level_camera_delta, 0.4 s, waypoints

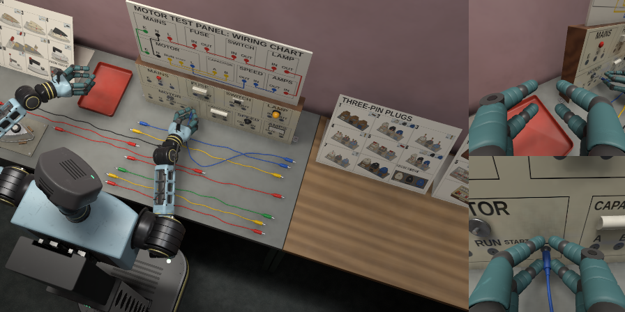R -130 1615 850, 34 27 90, 93 0 -36, 3, tips 19 -10 131, 19 10 131, -19 11 132, -19 -11 131. L -485 1473 924, 76 30 58, 60 0 -80, 23, tips 19 20 131, 19 -19 131, -19 -19 131, -19 19 131. Base. Camera 1682, 2 92 39, 100 -2 0

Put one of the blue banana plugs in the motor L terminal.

R504499511501500500499i500500501m500473486r500526486 L500500500500500500500t500500500i500499500m500499500r500500500 B500500500
